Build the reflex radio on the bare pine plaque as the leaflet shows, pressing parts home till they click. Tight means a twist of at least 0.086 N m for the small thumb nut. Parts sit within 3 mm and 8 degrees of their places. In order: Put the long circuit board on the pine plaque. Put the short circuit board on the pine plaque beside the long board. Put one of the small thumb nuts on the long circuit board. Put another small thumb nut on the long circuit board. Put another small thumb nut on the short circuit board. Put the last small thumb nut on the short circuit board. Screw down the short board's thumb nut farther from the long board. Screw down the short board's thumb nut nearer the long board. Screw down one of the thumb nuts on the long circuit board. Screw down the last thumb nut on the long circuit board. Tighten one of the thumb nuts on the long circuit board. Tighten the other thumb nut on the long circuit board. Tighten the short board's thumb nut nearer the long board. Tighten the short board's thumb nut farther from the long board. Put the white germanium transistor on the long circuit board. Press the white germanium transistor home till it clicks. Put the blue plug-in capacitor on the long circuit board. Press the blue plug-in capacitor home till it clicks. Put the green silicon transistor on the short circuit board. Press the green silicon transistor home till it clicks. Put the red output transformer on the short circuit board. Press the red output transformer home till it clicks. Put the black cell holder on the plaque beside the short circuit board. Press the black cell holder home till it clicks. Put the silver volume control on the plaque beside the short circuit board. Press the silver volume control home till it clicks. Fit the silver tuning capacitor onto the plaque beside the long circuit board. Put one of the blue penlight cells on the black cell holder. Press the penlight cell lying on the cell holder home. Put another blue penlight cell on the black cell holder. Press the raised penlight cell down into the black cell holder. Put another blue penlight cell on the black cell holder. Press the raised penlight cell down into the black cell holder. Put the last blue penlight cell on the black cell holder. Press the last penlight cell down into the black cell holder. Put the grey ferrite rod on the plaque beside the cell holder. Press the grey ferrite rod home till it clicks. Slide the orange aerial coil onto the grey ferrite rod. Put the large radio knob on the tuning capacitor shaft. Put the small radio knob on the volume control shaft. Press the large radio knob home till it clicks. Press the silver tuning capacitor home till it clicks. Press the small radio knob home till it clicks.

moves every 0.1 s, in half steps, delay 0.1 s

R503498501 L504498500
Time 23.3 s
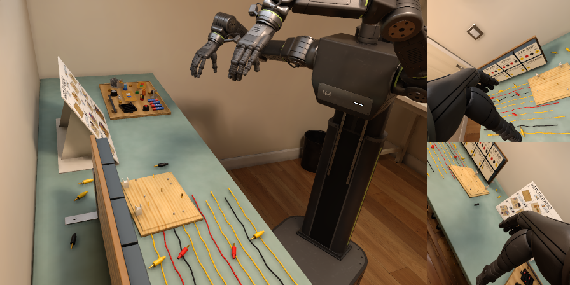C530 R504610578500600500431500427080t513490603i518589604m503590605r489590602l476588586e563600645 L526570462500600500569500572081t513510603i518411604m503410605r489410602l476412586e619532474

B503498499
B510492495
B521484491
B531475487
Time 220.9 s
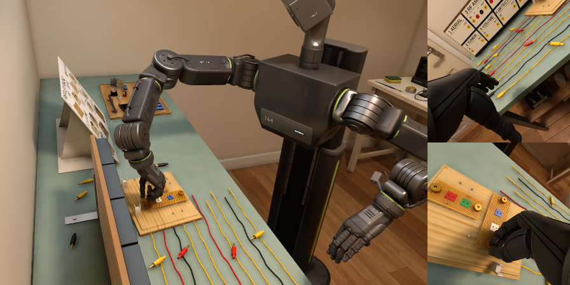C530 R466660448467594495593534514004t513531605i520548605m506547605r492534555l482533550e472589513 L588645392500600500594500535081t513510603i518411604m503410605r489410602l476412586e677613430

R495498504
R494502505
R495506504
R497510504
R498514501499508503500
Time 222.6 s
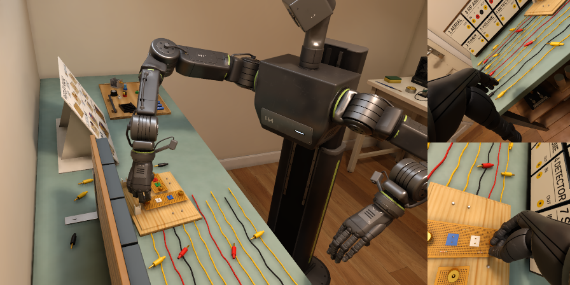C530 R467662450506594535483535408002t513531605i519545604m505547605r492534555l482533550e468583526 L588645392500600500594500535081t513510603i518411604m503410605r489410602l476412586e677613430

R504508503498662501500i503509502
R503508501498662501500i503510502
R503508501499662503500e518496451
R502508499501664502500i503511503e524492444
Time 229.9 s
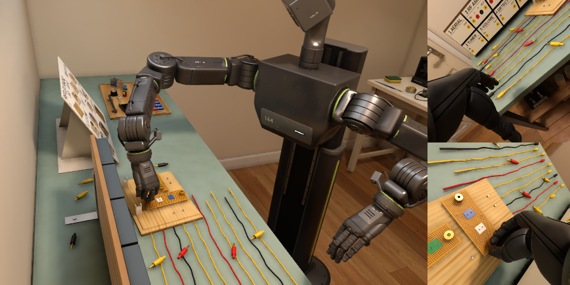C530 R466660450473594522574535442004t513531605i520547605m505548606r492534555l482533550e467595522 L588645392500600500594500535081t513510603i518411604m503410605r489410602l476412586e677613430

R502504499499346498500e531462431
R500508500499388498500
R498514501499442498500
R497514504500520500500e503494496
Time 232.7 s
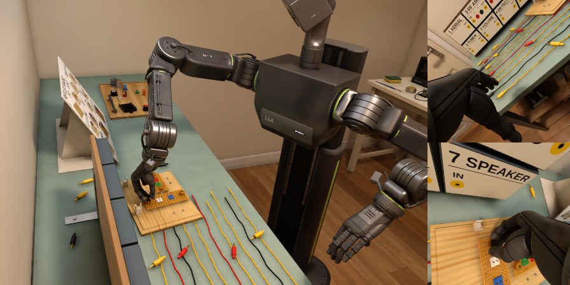C530 R468661449535594495408535515010t513531605i523558608m505550606r492534555l482533550e471580518 L588645392500600500594500535081t513510603i518411604m503410605r489410602l476412586e677613430

R499498503498340501500i497490498m500499499e479514548
R499498503498338501500
R499498503498338501500i498494498
R497498504497338499500i499498499e485532529
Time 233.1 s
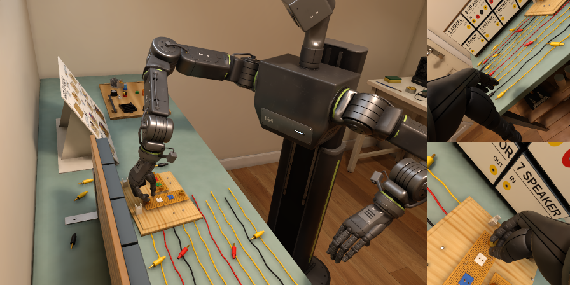C530 R468660450529593521423536447005t513531605i521550606m505548605r492534555l482533550e468582524 L588645392500600500594500535081t513510603i518411604m503410605r489410602l476412586e677613430

R497500504497338499500
R497500504497338499500
R498500501497338499500
R498498501497338499500e501546479
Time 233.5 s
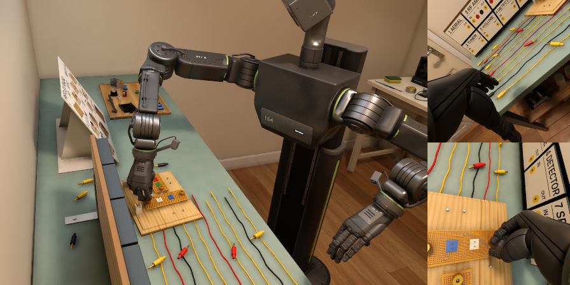C530 R467660451503593536492536407004t513531605i520547605m505548605r492534555l482533550e466587528 L588645392500600500594500535081t513510603i518411604m503410605r489410602l476412586e677613430

R498500501497336499500e507532465
R500500500497336499500
R500500500497336499500e517510449
R502502499498338496500e525486438
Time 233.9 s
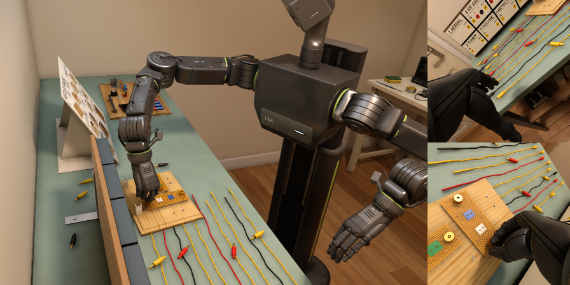C530 R466660450475594525567535434004t513531605i520548605m505548605r492534555l482533550e467593524 L588645392500600500594500535081t513510603i518411604m503410605r489410602l476412586e677613430

R502504499499346498500e530468434
R499508498499386498500
R498512501498442501500
R497512504500520500500e503494496
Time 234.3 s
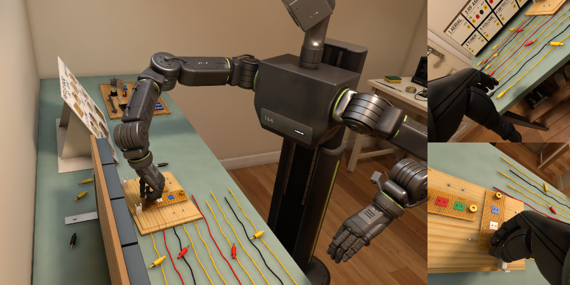C530 R466661449466594499594534504004t513531605i520548605m505548605r492534555l482533550e470591515 L588645392500600500594500535081t513510603i518411604m503410605r489410602l476412586e677613430

R497510504500586500500e492494520
R495508504500632500500i501502501e486486536
R495508504500654500500e485478543
R496508506500660500500i501504502m500501501e487472542
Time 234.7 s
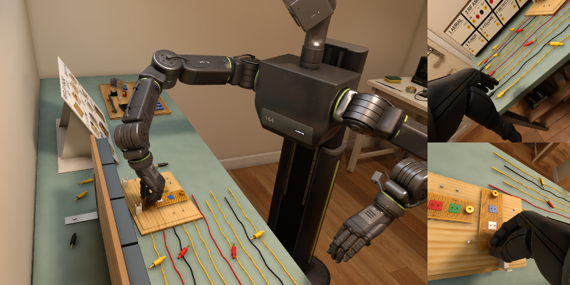C530 R466662449467594508592534480002t513531605i519545604m505547604r492534555l482533550e470589516 L589645392500600500594500535081t513510603i518411604m503410605r489410602l476412586e677613430

R497506508500664500500i501505502e488474544
R500506509500664500500e488484539
R502508508500664500500i502507502m500502502e491488536
R504508507497664499500e493494526
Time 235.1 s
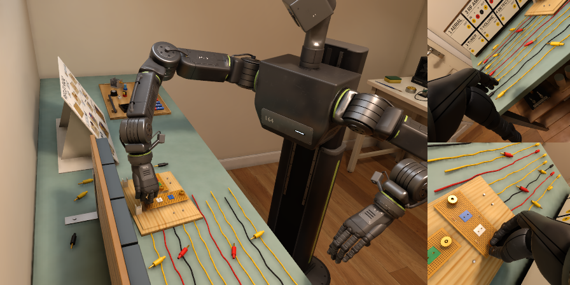C530 R466662450487593533534536413002t513531605i519544604m505547605r492534555l482533550e468584524 L589645392500600500594500535081t513510603i518411604m503410605r489410602l476412586e677613430

R503508505498664501500i502508503e497494513
R504508505498664501500e500500500
R504508503498664501500i502508503e506492486
R505508502498664501500i502509502m501503501
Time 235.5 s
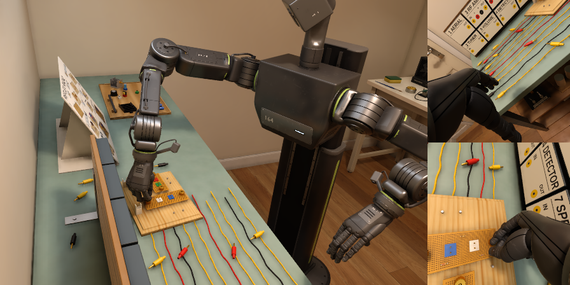C530 R467662451517593532455536418002t513531605i519545605m505547605r492534555l482533550e468583525 L588645392500600500594500535081t513510603i518411604m503410605r489410602l476412586e677613430

R504508500498664501500i503510502
R504508500499664503500i503511502e519492453
R504508498501664502500i503511503e524494444
R503506496501664502500i503512503e526496440
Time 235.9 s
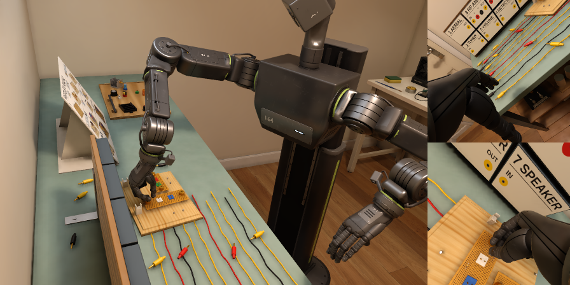C530 R468662450535594507408535483002t513531605i520545604m506547605r492534555l482533550e470581519 L588645393500600500594500535081t513510603i518411604m503410605r489410602l476412586e677613430

R501506497501656502500m500504502
R499498498501614502500i503513503e519498462
R497490499501560502500
R496488502498480501500
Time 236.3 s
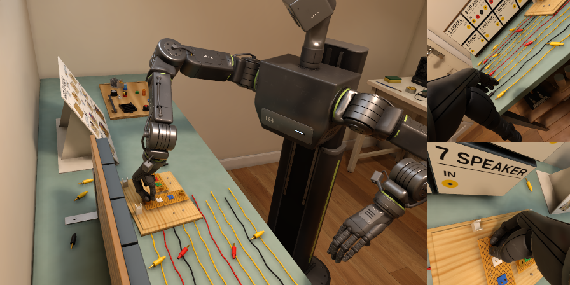C530 R469662449530594482421535551004t513531605i520547605m505548606r492534555l482533550e474580513 L589645392500600500594500535081t513510603i518411604m503410605r489410602l476412586e677613430

R497492504497416499500i502510503
R500496504497370499500i501507502m500498499
R500498504497350499500i499500501
R500498504498342501500i498492498
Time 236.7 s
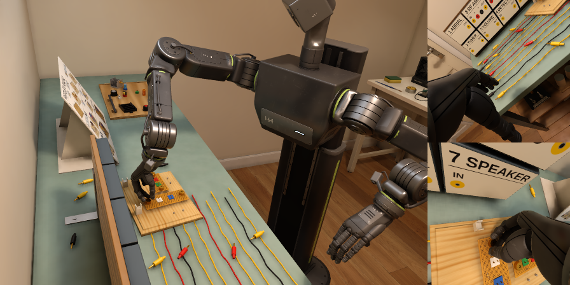C530 R468661449534594492410535524010t513531605i522558608m505550606r492534555l482533550e472580516 L588645392500600500594500535081t513510603i518411604m503410605r489410602l476412586e677613430

R500498504498338501500i498490498e479514548
R500498504498338501500i499493498
R500498504498338501500
R497498504497338499500e485532529
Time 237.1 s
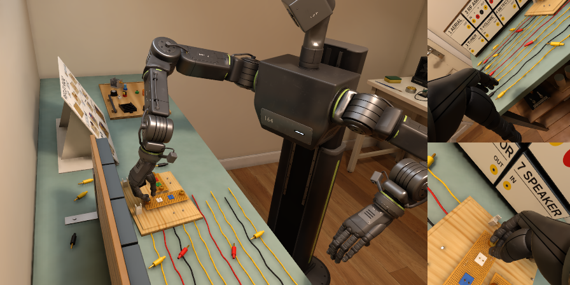C530 R468661450529593521423536447005t513531605i520549606m505548606r492534555l482533550e468582524 L588645392500600500594500535081t513510603i518411604m503410605r489410602l476412586e677613430

R496500502497346499500
R496500502497386499500
hold
R499498503498472501500
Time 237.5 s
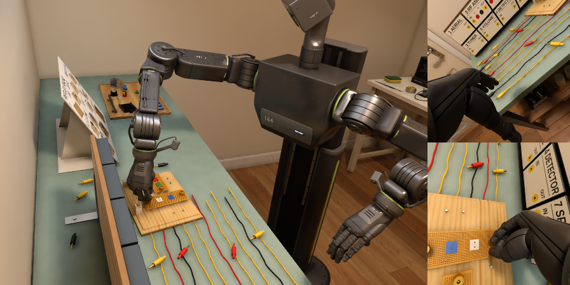C530 R467660450505593535486535408004t513531605i520548606m505548606r492534555l482533550e466587528 L588645392500600500594500535081t513510603i518411604m503410605r489410602l476412586e677613430

R501498502498490501500
hold
hold
hold
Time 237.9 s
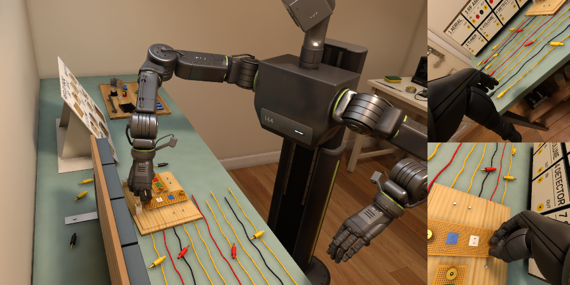C530 R467660450501594535498535406004t513531605i520548606m505548606r492534555l482533550e466588528 L588645392500600500594500535081t513510603i518411604m503410605r489410602l476412586e677613430

R499500503500452500500
R499500503500402500500
R499500503499362498500e502540477
R500500500499346498500
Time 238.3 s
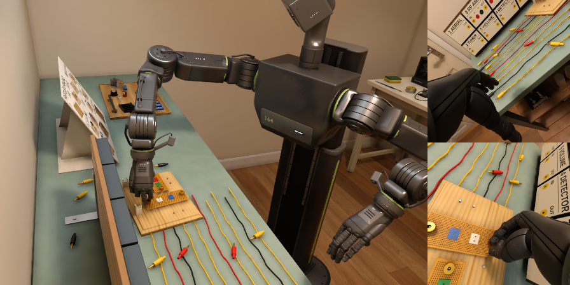C530 R466660450491594534524535410004t513531605i520548606m505548606r492534555l482533550e466592527 L588645392500600500594500535081t513510603i518411604m503410605r489410602l476412586e677613430

R500498500497340499500e511530459
R502500499497338499500e517512445
R502500499497338499500e525476434
R502504499499346498500e531464431
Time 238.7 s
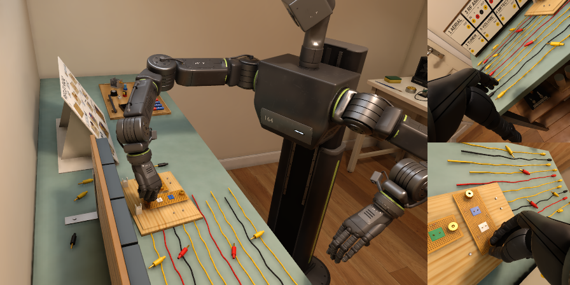C530 R466660450471594518580535450004t513531605i520548606m505548606r492534555l482533550e467595522 L588645392500600500594500535081t513510603i518411604m503410605r489410602l476412586e677613430

R500508500499386498500
R498514501499442498500
R497512504500520500500e502496495
R495512504501586502500
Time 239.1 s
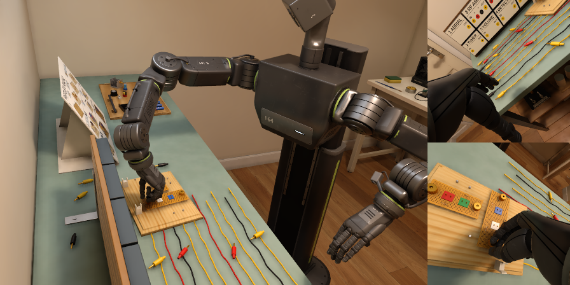C530 R466662449467594496594533511003t513531605i520547605m505548605r492534555l482533550e471591514 L589645392500600500594500535081t513510603i518411604m503410605r489410602l476412586e677613430

R494510505501632502500
R494508505500654500500e485478541
R496508506500662500500i501504501e487470546
R497508508500664500500e489472541
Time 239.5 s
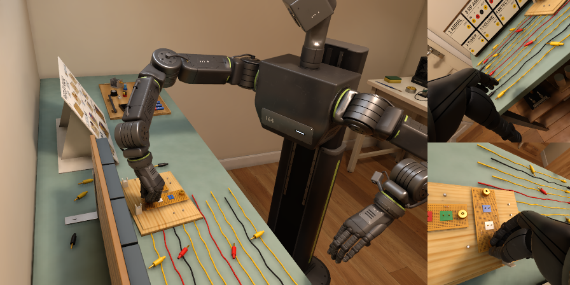C530 R466662449469594514585535461002t513531605i519545604m505547605r492534555l482533550e469588518 L589645392500600500594500535081t513510603i518411604m503410605r489410602l476412586e677613430

R499508507500664500500i501505502e490480543
R502506508497664499500i501506502e490488538
R503506505497664499500e493494526
R503508505497664499500i501507502m500502501e495498518
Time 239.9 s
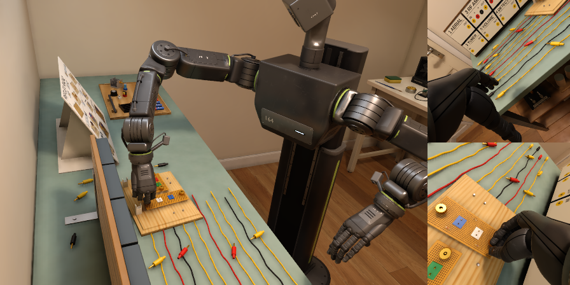C530 R466662450494594535514535408002t513531605i519545604m505547605r492534555l482533550e468584525 L589645392500600500594500535081t513510603i518411604m503410605r489410602l476412586e677613430

R504508505498664501500i502508503e500498500
R504506503498664501500m500503502e505496484
R505506502498664501500i502509503
R504508500498664501500e517486458
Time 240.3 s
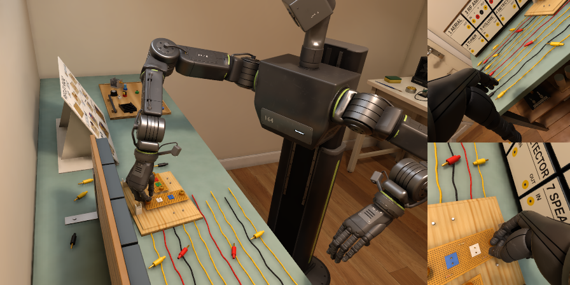C530 R468662450523594527438535430002t513531605i519545605m505547605r492534555l482533550e468583525 L588645392500600500594500535081t513510603i518411604m503410605r489410602l476412586e677613430

R504508498500664500500i502510503e520490450
R504508498501664502500i503511503e525488443
R501508497501664502500e528492439
R501506497501656502500i503512503m500504502
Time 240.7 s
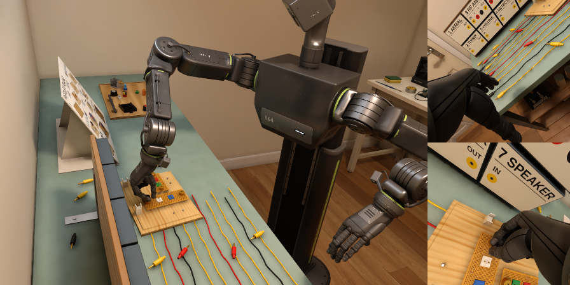C530 R468662450536593503407536493002t513531605i519545605m505547605r492534555l482533550e470581519 L588645393500600500594500535081t513510603i518411604m503410605r489410602l476412586e677613430

R499498498501614502500i503513503
R499490498501560502500
R498490501498482501500i503513502
R497492504497416499500m501501500
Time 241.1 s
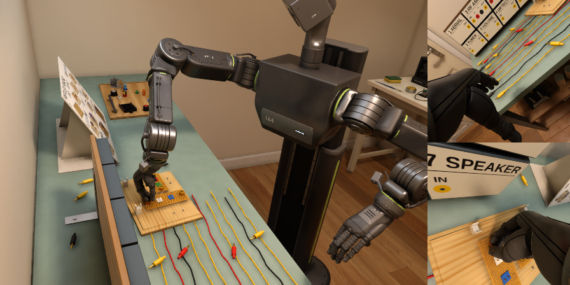C530 R468661448529594482422535553004t513531605i520548606m505549606r492534555l482533550e474580513 L589645392500600500594500535081t513510603i518411604m503410605r489410602l476412586e677613430

R498496505497370499500m500498499
R500496504497348499500i501504501
R500498504498340501500i499493499m500498499e477512549
R499498503498338501500i498490498
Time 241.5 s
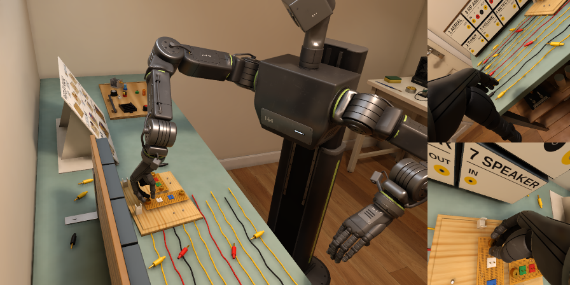C530 R468661449536593503407536495009t513531605i522558607m505549606r492534555l482533550e470581520 L588645392500600500594500535081t513510603i518411604m503410605r489410602l476412586e677613430

R498498505498338501500e481520543
R498498505498338501500
R497498504496338500500
R497500504496338500500e488538517
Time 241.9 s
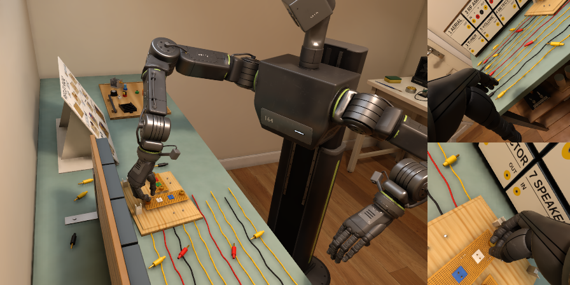C530 R468660450521593529445536425004t513531605i520548605m506548606r492534555l482533550e467584527 L588645392500600500594500535081t513510603i518411604m503410605r489410602l476412586e677613430

R496500502497338499500
R498500501497338499500
R498498501497338499500
R500500500497338499500e507534470
